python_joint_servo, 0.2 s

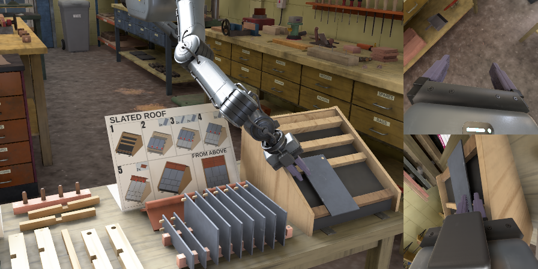R joints -27 41 72 41 -69 -6 104, 148 -793 131, 67 -11 -74, -66 36 -66, 16. L joints -3 74 -38 101 -15 -2 -147, 427 383 140, 55 -38 -74, -75 -61 -25, 94. Torso joints 545. Base. Camera -597 -1732 671, 39 85 -35, 91 -41 1
right.servo_j([-0.470, 0.717, 1.255, 0.709, -1.209, -0.110, 1.811])
right.gripper.move(0.016)
left.servo_j([-0.058, 1.287, -0.669, 1.769, -0.254, -0.028, -2.560])
left.gripper.move(0.094)
torso.move(0.545)
base.move(0.000, 0.000, 0.000)

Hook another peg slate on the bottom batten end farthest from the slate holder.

right.servo_j([-0.499, 0.786, 1.200, 0.726, -1.243, -0.186, 1.843])
left.servo_j([-0.059, 1.287, -0.669, 1.770, -0.253, -0.028, -2.559])
